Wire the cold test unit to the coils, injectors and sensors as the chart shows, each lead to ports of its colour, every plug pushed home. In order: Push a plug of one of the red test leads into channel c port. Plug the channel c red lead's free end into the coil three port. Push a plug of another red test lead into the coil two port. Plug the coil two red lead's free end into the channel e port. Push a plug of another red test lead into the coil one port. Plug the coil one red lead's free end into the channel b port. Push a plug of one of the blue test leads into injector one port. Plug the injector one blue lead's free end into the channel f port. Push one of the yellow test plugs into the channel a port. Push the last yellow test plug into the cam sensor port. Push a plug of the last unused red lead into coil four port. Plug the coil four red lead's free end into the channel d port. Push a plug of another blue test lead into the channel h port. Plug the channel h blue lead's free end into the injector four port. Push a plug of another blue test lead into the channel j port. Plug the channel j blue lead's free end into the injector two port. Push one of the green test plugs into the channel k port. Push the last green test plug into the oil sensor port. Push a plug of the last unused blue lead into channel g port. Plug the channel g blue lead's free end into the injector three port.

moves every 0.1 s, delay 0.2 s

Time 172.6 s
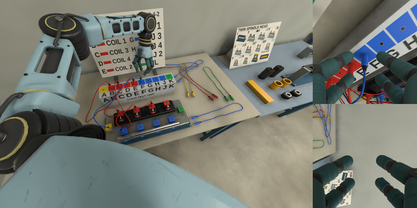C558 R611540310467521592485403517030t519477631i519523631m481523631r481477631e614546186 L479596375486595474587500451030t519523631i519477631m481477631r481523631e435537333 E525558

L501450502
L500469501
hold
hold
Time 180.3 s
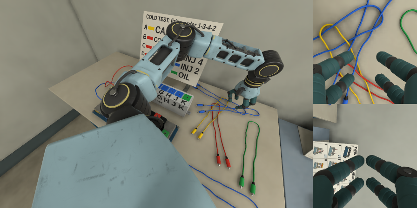C552 R630542211540521589500403523000t519493631i519508631m481508631r481492631e547548119 L603605335526597505530497405030t519523631i519477631m481477631r481523631e515539350 E568552

Rt500518490i500473483m500473483r500527483 L521499466493506476500
Rt500526482i500462469m500462469r500538469 L518495464493507476500
Rt500527481i500460466m500461466r500539466 L516492463492508477500
Rm500461467r500539467 L513489462491510478500
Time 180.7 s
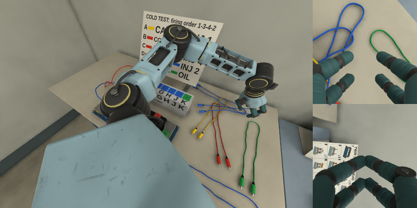C552 R630541211540521589500403523000t519496629i519505630m481505630r481495630e547548119 L612605321553584495519482404030t519523631i519477631m481477631r481523631e513541352 E568552

L511486462491510478500
L508484461490511479500
L506482461490512479500e496510503
L503481461490513480500e496510503
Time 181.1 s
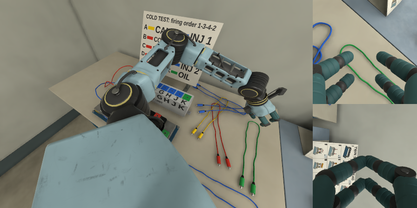C552 R630541211540521589500403523000t519496629i519505630m481505630r481495630e547548119 L616600308570568480502469405030t519523631i519477631m481477631r481523631e511545353 E568552

L500480461490514480500e496512503
L496479462490514481500
L493479463490515482500
L491478463491516482500
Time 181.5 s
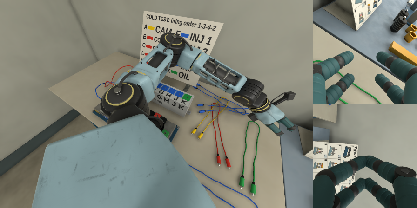C552 R630541211540521589500403523000t519496629i519505630m481505630r481495630e547548119 L617593295579548462480461410030t519523631i519477631m481477631r481523631e510549354 E568552

L488479464491516482500
L485480465492517483500
L483481467492517483500
L480481468493518484500
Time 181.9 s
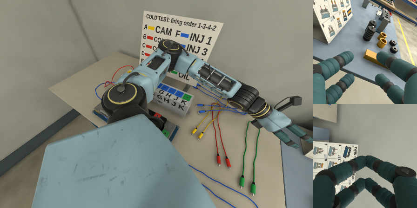C552 R630541211540521589500403523000t519496629i519505630m481505630r481495630e547548119 L614586283578531445459459418030t519523631i519477631m481477631r481523631e508554355 E568552

R498500502 L478484470494519484500
R497504510501501503500 L476486472495520485500
R497510521502501507500 L474488474495520485500
R496517534504502512500 L472491476496520486500
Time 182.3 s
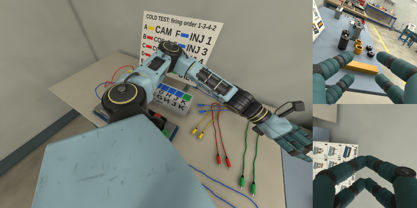C552 R630542212540521589502402522000t519496629i519505630m481505630r481495630e548548119 L606580271566511426433465435030t519523631i519477631m481477631r481523631e509553355 E568552

R495523545505503516500 L470494478497521486500
R495527552506504518500 L469497481499521486500
R494528557507504520500 L468500484500521487500
R494529558507504520500 L468504487501522487500
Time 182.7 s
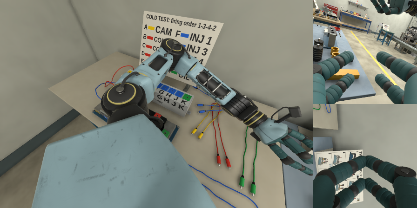C552 R630550227539523589521404516000t519496629i519505630m481505630r481495630e555551122 L596577264548499412415475453030t519523631i519477631m481477631r481523631e510552354 E568552

R494529559507504520500 L467508489501522488500
R494530559507505520500 L467511493502522488500
R494530559507505521500 L467514496503522489500
R494530559506505521500 L468518500505522489500
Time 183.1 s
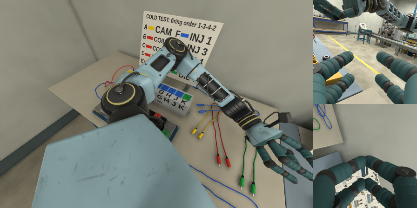C552 R628561247537525589544410507000t519496629i519505630m481505630r481495630e568557131 L584580260525495403404489476030t519523631i519477631m481477631r481523631e513551353 E568552

R495531559506505521500 L469521503506523489500
R496531558506505521500 L470524508506523490500
R496532558506506521500 L470526511507523490500
R496531558506506520500 L472528516508522491500
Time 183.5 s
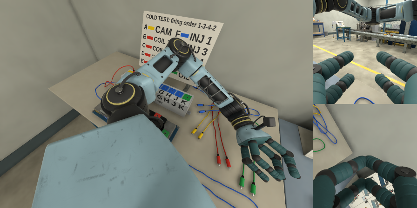C552 R627570264535527590562422499000t519496629i519505630m481505630r481495630e579565145 L575586261502498400400500498030t519523631i519477631m481477631r481523631e516551351 E568552

R496531558506506520500 L473529520509522492500
R496532558506506520500 L475530525510522493500
R496533557506506521500 L476531529511522493500
R497533557506506521500 L479531534511522494500
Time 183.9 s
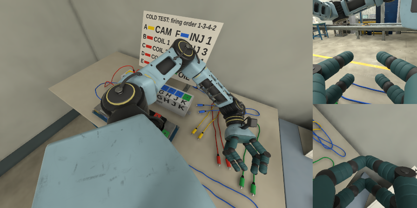C552 R627580284534529589578439490000t519496629i519505630m481505630r481495630e584576163 L565596267478508403403509523030t519523631i519477631m481477631r481523631e519551349 E568552

R497533557506506521500e496523559 L481530538512522495500
R497533557506507520500e493519560 L483528543513522496500e510509493
R497533557505507520500e489515561 L485526546513522497500e509509493
R497534556505507520500e485511562 L488522547513520499500
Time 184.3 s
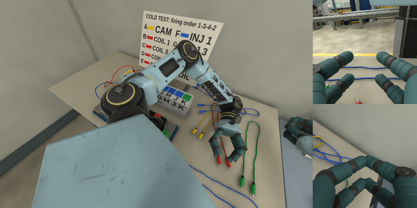C552 R626592303533531589590461481000t519496629i519505630m481505630r481495630e584584182 L558606280455521413413511547030t519523631i519477631m481477631r481523631e522552347 E568552

R497533556505507520500 L490517545512518500500
R497533553505507519500 L493511540511515500500
R497532548504506518500 L495507533509512500500
R497529539503505515500 L497503521507508500500
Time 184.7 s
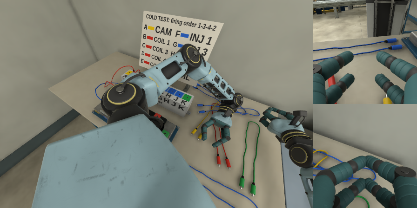C552 R626603323532533589595484472000t519496629i519505630m481505630r481495630e578587202 L554613295439532428425504566030t519523631i519477631m481477631r481523631e524553344 E568552

R498524529503504511500 L499501510504504500500
R499516516
hold
hold
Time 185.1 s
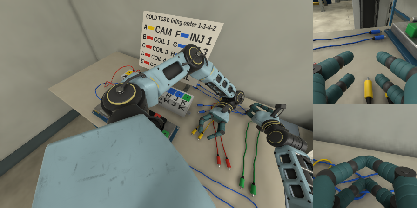C552 R625612334530534589595499468000t519496629i519505630m481505630r481495630e573583217 L553614301434536434429500571030t519523631i519477631m481477631r481523631e525553343 E568552

hold
hold
hold
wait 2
R498497497 L499500497
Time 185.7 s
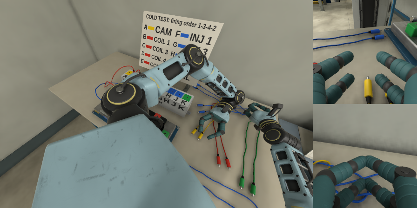C552 R625613335531534589595500467000t519496629i519505630m481505630r481495630e572583219 L553614301434536434429500571030t519523631i519477631m481477631r481523631e525553343 E568552

hold
hold
hold
hold
R499505498500501501500 L499499499
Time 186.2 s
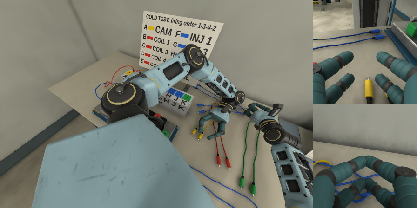C552 R625613335531534589595500467000t519496629i519505630m481505630r481495630e572583218 L553614301434536434429500571030t519523631i519477631m481477631r481523631e525553343 E568552

R500511499
R500516499
R500517499
R500515499
R499513498
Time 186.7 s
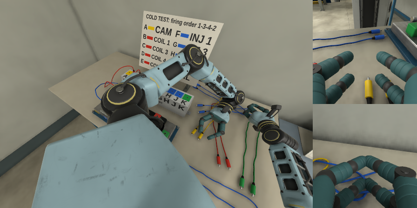C552 R626617335531534589594500467000t519496629i519505630m481505630r481495630e570583221 L553614301434536434429500571030t519523631i519477631m481477631r481523631e525553343 E568552

R499510498
R498507498
hold
hold
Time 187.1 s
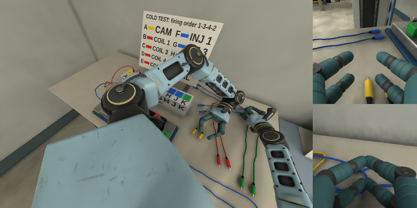C552 R626621335531534589594500467000t519496629i519505630m481505630r481495630e567583224 L553614301434536434429500571030t519523631i519477631m481477631r481523631e525553343 E568552

hold
hold
L500502500500506500500t500496500i500504500m500504500r500496500
R498500497 L500505501500512499500t500492498i500512497m500512497r500488497
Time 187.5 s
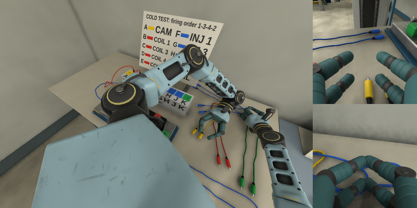C552 R626622335531534589594500467000t519496629i519505630m481505630r481495630e567583225 L553614301434536434429500571030t519523631i519477631m481477631r481523631e526553343 E568552

L500507501501516499500t500497500i500504500m500504500r500496500
L500507502501517499500t500490497i500515495m500514495r500485495
L500507502501517499500t500501501i500497501m500497501r500503501
L500508502501517499500
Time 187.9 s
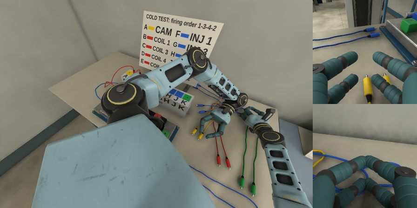C552 R626622335531534589594500467000t519496629i519505630m481505630r481495630e567583225 L553616302427536443439500579018t519518631i519484630m481484630r481516630e530555338 E568552

R498500498 L499512502501512499500
L499516502
L499515501t500501500
L499511500
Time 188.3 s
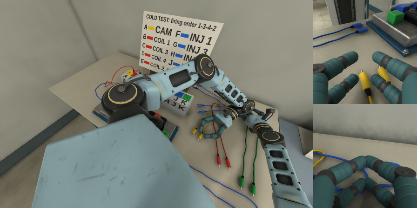C552 R626622335531534589594500467000t519496629i519505630m481505630r481495630e567583225 L553620303418538457453500589020t519518631i519482631m481482631r481518631e534558333 E568552

hold
hold
hold
hold
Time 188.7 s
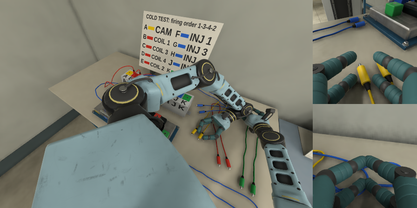C552 R626622335531534589594500467000t519496629i519505630m481505630r481496630e567583225 L553623304418538457454500589021t519519631i519481631m481481631r481519631e535560332 E568552

Lt500495500i500505500m500504500r500496500
hold
Lt500495500i500505500
Lt500495500i500505500m500505500r500495500
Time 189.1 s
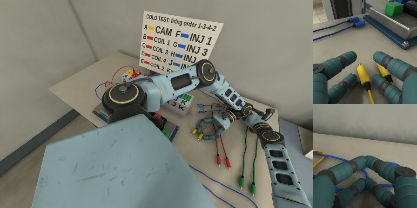C552 R626622335531534589594500467000t519496629i519505630m481505630r481496630e567583225 L554623304418538457454500589017t519516631i519483631m481482631r481519631e535560332 E568552

Lt500495500i500505500m500505500r500494500
Lt500495500i500505500m500505500
Lt500495500i500505500m500505500r500493499
Lt500495500i500505500m500501500r500497499
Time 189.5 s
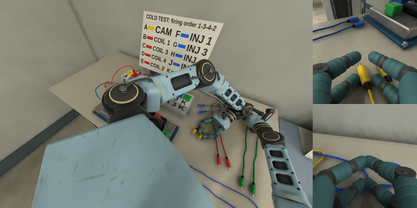C552 R626622335531534589594500467000t519496629i519505630m481505630r481496630e567583225 L554623304418538457454500589005t519510631i519489631m481486631r481517632e535560332 E568552

Lt500496500i500505500
Lt500498499i500503499m500505498r500493498
Lt500495497i500508496m500511496r500487496
Lt500491494i500514492m500517492r500481492
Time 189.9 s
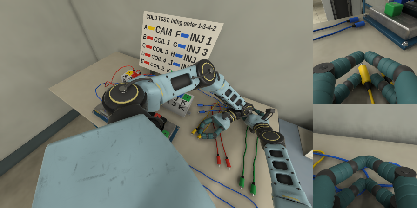C552 R626622335531534589594500467000t519496629i519505630m481505630r481496630e567583225 L554623304418538457454500589000t519506632i519493632m481488631r481516632e535560332 E568552

L499499499t500490494i500516491m500519491r500479491
L499495499t500490495
L499488499
L499479499
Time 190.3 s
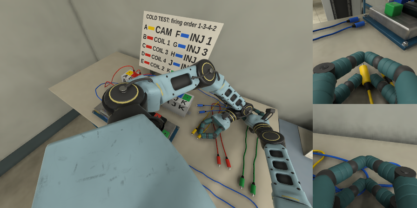C552 R626622335531534589594500467000t519496629i519505630m481505630r481496630e567583225 L553623304418538457454500589000t519505630i519494630m481489631r481514631e535560333 E568552

L499479499
L500485499
L500493499
hold
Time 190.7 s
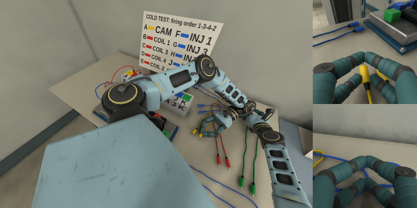C552 R626622335531534589594500467000t519496629i519505630m481505630r481496630e567583225 L553617304418538457454500589000t519505630i519494630m481489631r481514631e534555335 E568552

hold
hold
L499495499499499499500
R498501497 L500489499498497498500
L500480499497495496500
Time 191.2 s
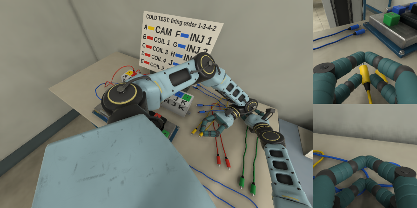C552 R626622335531534589594500467000t519496629i519505630m481505630r481495630e567583225 L553616304418538457454500589000t519505630i519494630m481489631r481514631e533555335 E568552

L501473499495493494500
L502464499492490493500
L502456499490487493500
L503451499488486493500
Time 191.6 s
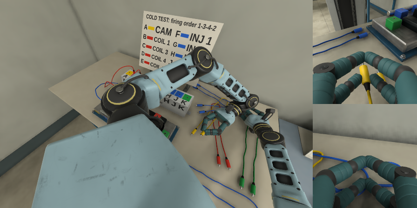C552 R626622335531534589594500467000t519496629i519505630m481505630r481496630e567583225 L554610303423540451449506586000t519505630i519494630m481489631r481514631e529550340 E568552

L503449499486485493500
L504450498484485494500
L504452498483484496500e474491516
L504456498483484497500e476495514
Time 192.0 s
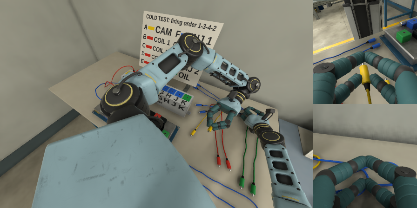C552 R626622335531534589594500467000t519496629i519505630m481505630r481496630e567583225 L556592303438537431436525572000t519505630i519494630m481489631r481514631e519544348 E568552

L504460499483484497500e476497513
L504463499483484498500
L503465499482484498500
L503466498482484499500
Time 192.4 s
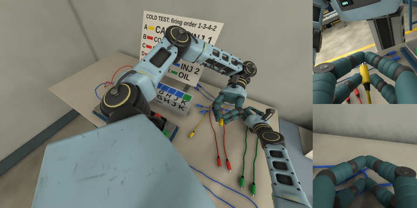C552 R626622335531534589594500467000t519496629i519505630m481505630r481496630e567583225 L557579302451527417426538556000t519505630i519494630m481489631r481514631e510542353 E568552

L503467498482484499500
L504467498482484500500
L504467498482484500500
L504466498482485501500
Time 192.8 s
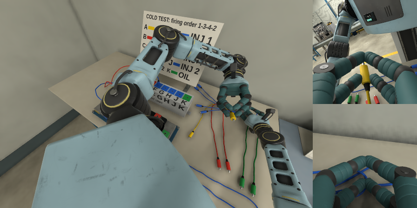C552 R626622335531534589594500467000t519496629i519505630m481505630r481496630e567583225 L559566301470507405418549529000t519505630i519494630m481489631r481514631e501543357 E568552

L504466497481485502500
L504465497481486503500
L504464496481486503500
L504462496481487504500
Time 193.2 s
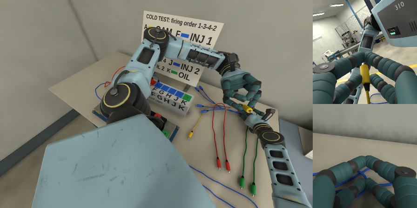C552 R626622335531534589594500467000t519496629i519505630m481505630r481496630e567583225 L561555301485488402415552507000t519505630i519494630m481489631r481514631e493545359 E568552

L504460496482487504500
L504457496483488503500e482500502
L504453496485489501500e485497501
L504448495487490499500e489494500
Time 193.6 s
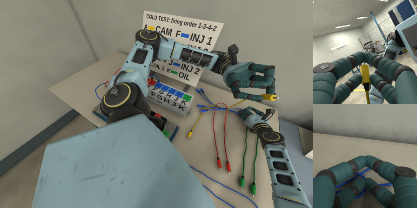C552 R626622335531534589594500467000t519496629i519505630m481505630r481496630e567583225 L563542300501468405413547483000t519505630i519494630m481489631r481514631e486546360 E568552

L504444495490491498500
L503441495492491496500
L502438495493492495500
L502437495494491495500
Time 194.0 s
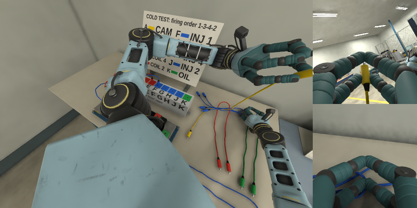C552 R626622335531534589594500467000t519496629i519505630m481505630r481496630e567583225 L565524299512455412417544467000t519505630i519494630m481489631r481514631e483544360 E568552

L502436495495491495500
L502436495495491495500
L502435495495491495500e503483497
L502435494495491496500
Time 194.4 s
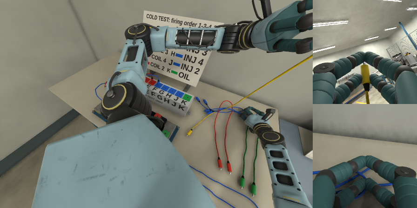C552 R626622335531534589594500467000t519496629i519505630m481505630r481496630e567583225 L566502298517448416423546456000t519505630i519494630m481489631r481514631e483541360 E568552

L502435494495491497500
L502435494495490498500
L502435495494490499500
L502435495494490499500
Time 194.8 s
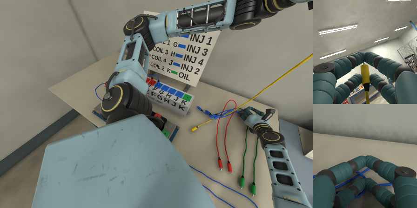C552 R626622335531534589594500467000t519496629i519505630m481505630r481496630e567583225 L567481297523443421430547446000t519505630i519494630m481489631r481514631e485535358 E568552

L503435495493491499500e510477491
L503435494493491500500
L503435494492491501500
L503435494492491501500
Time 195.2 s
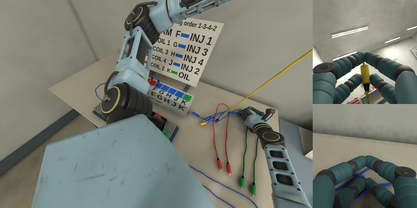C552 R626622335531534589594500467000t519496629i519505630m481505630r481496630e567583225 L569459296530438427437544436000t519505630i519494630m481489631r481514631e488527355 E568552

L503435494491492501500
L503438495491493502500
L503444495491494502500
L502452496492495502500
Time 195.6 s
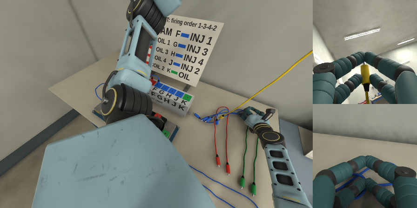C552 R626622335531534589594500467000t519496629i519505630m481505630r481496630e567583225 L570437294537433436443537427000t519505630i519494630m481489631r481514631e493518350 E568552

L501461496493496501500e509481485
R499501498 L501471497495497501500
L501480498496497500500
hold
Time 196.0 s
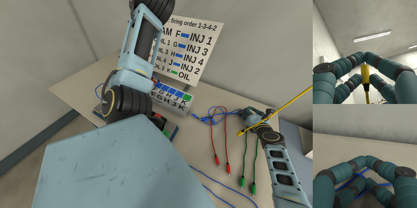C552 R626622335531534589594500467000t519496629i519505630m481505630r481496630e567583225 L571421294542428444445529422000t519505630i519494630m481489631r481514631e495511345 E568552

hold
L500498499
hold
hold
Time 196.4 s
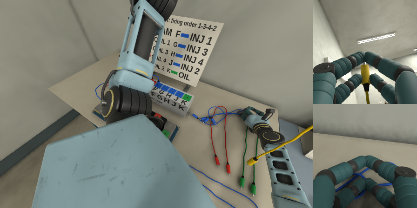C552 R626622335531534589594500467000t519496629i519505630m481505630r481496630e567583226 L571418294543427447447527420000t519505630i519494630m481489631r481514631e496510344 E568552

hold
hold
hold
hold
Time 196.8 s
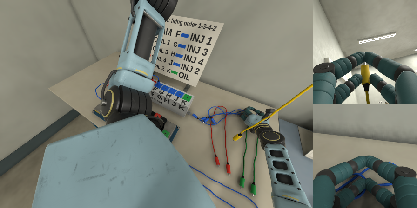C552 R626622335531534589594500467000t519496629i519505630m481505630r481496630e567583226 L571418294543427447447527420000t519505630i519494630m481489631r481514631e496510344 E568552

hold
hold
hold
hold
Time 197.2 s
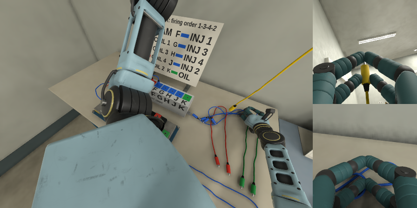C552 R626622335531534589594500467000t519496629i519505630m481505630r481496630e567583226 L571418294543427447447527420000t519505630i519494630m481489631r481514631e496510344 E568552

hold
hold
hold
hold
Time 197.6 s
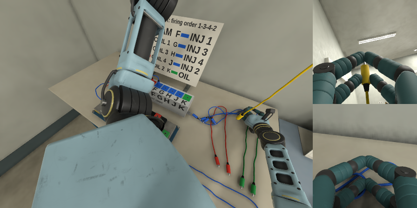C552 R626622335531534589594500467000t519496629i519505630m481505630r481496630e567583226 L571418294543427447447527420000t519505630i519494630m481489631r481514631e496510344 E568552

hold
hold
hold
hold
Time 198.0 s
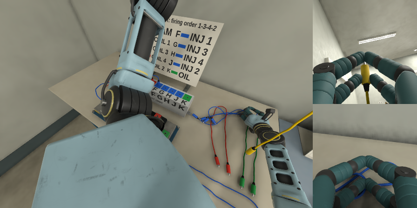C552 R626622335531534589594500467000t519496629i519505630m481505630r481496630e567583226 L571418294543427447447527420000t519505630i519494630m481489631r481514631e496510344 E568552

hold
hold
hold
hold
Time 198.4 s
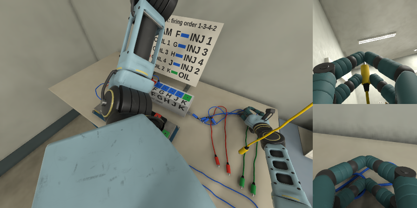C552 R626622335531534589594500467000t519496629i519505630m481505630r481496630e567583226 L571418294543427447447527420000t519505630i519494630m481489631r481514631e496510344 E568552

hold
hold
hold
hold
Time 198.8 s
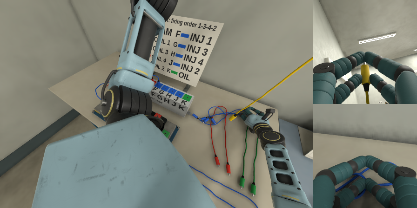C552 R626622335531534589594500467000t519496629i519505630m481505630r481496630e567583226 L571418294543427447447527420000t519505630i519494630m481489631r481514631e496510344 E568552

hold
hold
hold
hold
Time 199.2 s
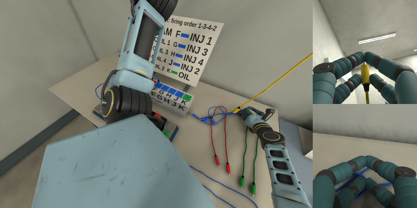C552 R626622335531534589594500467000t519496629i519505630m481505630r481496630e567583226 L571418294543427447447527420000t519505630i519494630m481489631r481514631e496510344 E568552

hold
hold
hold
hold
